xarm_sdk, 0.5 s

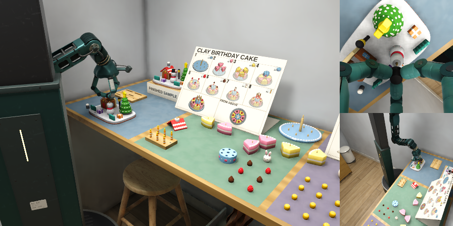R 174 -268 93, 0 0 -100, -70 71 0, 14, tips 0 -15 136, 13 8 136, -13 8 136. Base. Camera -928 -189 498, 87 -27 -41, -30 -95 0
arm.set_servo_cartesian([173.8, -267.7, 92.7, -179.9, 0.1, -135.3])
arm.set_gripper_position(81)
arm.move_thumb(0.0, -15.5, 135.6)
arm.move_index(13.3, 7.7, 135.9)
arm.move_middle(-13.1, 7.6, 136.1)
base.move(0.0, 0.0, 0.0)

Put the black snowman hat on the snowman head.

arm.set_servo_cartesian([173.5, -266.9, 88.7, -180.4, 5.0, -135.4])
arm.set_gripper_position(63)
arm.move_thumb(0.0, -14.2, 135.0)
arm.move_index(12.8, 5.7, 135.9)
arm.move_middle(-11.3, 5.7, 134.7)
base.move(0.2, 0.0, 0.0)
